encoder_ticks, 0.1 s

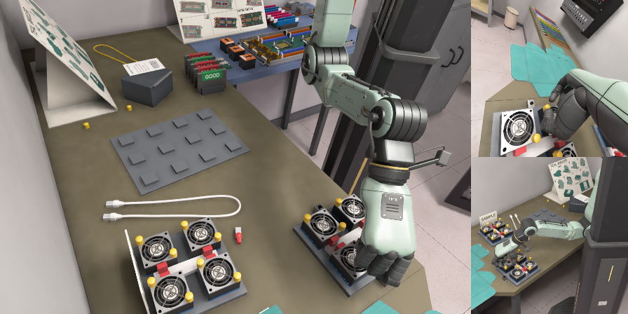R joints -106 6 103 -8 -73 14, -62 519 56, 0 0 -100, -4 100 0, 8, tips 22 37 128, 24 76 131, 8 52 88, -13 48 78. Torso joints 745. Base. Camera 166 867 594, 9 -72 -69, -98 -18 5
839,2114,3224,1952,1218,2203,8,22,37,128,24,76,131,8,52,88,-13,48,78,745,0,0,2048

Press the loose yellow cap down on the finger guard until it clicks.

840,2121,3231,1953,1203,2200,8,22,36,128,24,75,131,8,52,90,-13,49,80,745,0,0,2048
